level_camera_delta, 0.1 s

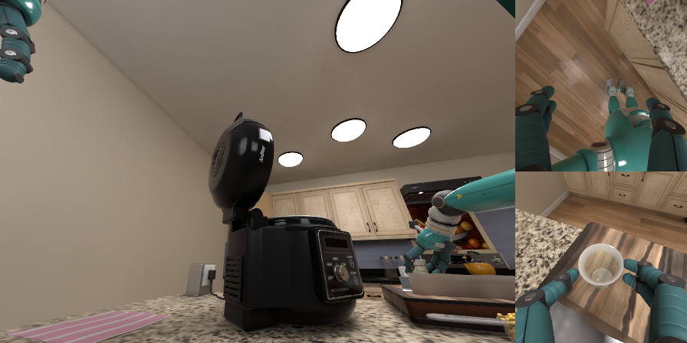R 518 15 627, -7 70 71, 99 -1 10, 62, tips 0 -40 145, 12 39 146, -12 39 146. L -340 -191 82, 0 100 0, 90 0 43, 126, tips 0 75 145, 12 -74 147, -12 -74 147. Camera 1052, 0 -48 88, 100 0 0

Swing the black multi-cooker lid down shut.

R500466487500500500501t500500500i500500500m500501500 L500500500
